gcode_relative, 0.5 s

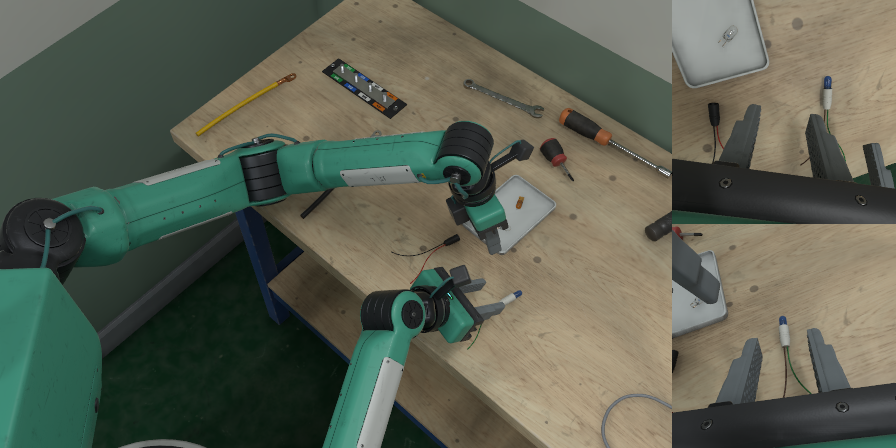R 707 282 74, 72 41 -56, 50 -86 1, 40. L 715 378 105, 22 -6 -97, 31 -94 13, 40. Camera 565 -329 1225, -7 55 -83, 100 0 -8

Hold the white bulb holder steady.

T1 G91 G1 X13.5 Y9.9 Z-25.1 A0.2 B0.5 C-0.6 S40.0
T2 G91 G1 X21.8 Y-12.2 Z-16.9 A0.3 B5.0 C2.9 S40.0
